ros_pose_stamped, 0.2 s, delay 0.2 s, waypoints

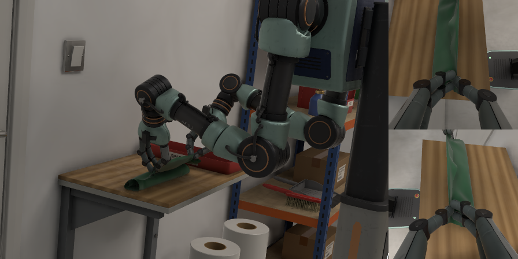R 441 -96 936, 16 53 -83, 98 0 19, 0, tips 0 -7 146, 12 3 147, -12 5 147. L 436 120 937, 18 -43 -88, -98 -1 -19, 0, tips 0 7 146, 12 -4 147, -12 -4 148. Base. Camera -463 1532 1355, 48 -86 -18, -86 -50 11
right_pose: {position: {x: 0.4407, y: -0.0958, z: 0.9364}, orientation: {x: -0.656, y: -0.696, z: -0.261, w: 0.130}}
right_gripper: {position: 0.0000}
right_thumb: {thumb_x: 0.0000, thumb_y: -0.0075, thumb_z: 0.1463}
right_index: {index_x: 0.0115, index_y: 0.0033, index_z: 0.1474}
right_middle: {middle_x: -0.0115, middle_y: 0.0047, middle_z: 0.1467}
left_pose: {position: {x: 0.4363, y: 0.1201, z: 0.9375}, orientation: {x: 0.673, y: -0.700, z: 0.224, w: 0.089}}
left_gripper: {position: 0.0000}
left_thumb: {thumb_x: 0.0000, thumb_y: 0.0068, thumb_z: 0.1465}
left_index: {index_x: 0.0115, index_y: -0.0042, index_z: 0.1474}
left_middle: {middle_x: -0.0115, middle_y: -0.0042, middle_z: 0.1477}
base: {forward: 0.0000, left: 0.0000, turn_left: 0.000}

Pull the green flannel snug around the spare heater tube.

right_pose: {position: {x: 0.4178, y: -0.0957, z: 0.8949}, orientation: {x: -0.640, y: -0.698, z: -0.298, w: 0.119}}
right_gripper: {position: 0.0006}
right_thumb: {thumb_x: 0.0000, thumb_y: 0.0010, thumb_z: 0.1428}
right_index: {index_x: 0.0115, index_y: -0.0052, index_z: 0.1439}
right_middle: {middle_x: -0.0115, middle_y: -0.0014, middle_z: 0.1442}
left_pose: {position: {x: 0.4135, y: 0.1204, z: 0.8951}, orientation: {x: 0.659, y: -0.700, z: 0.263, w: 0.076}}
left_gripper: {position: 0.0007}
left_thumb: {thumb_x: 0.0000, thumb_y: -0.0045, thumb_z: 0.1413}
left_index: {index_x: 0.0115, index_y: 0.0047, index_z: 0.1434}
left_middle: {middle_x: -0.0115, middle_y: 0.0051, middle_z: 0.1437}
base: {forward: -0.0003, left: 0.0000, turn_left: 0.000}
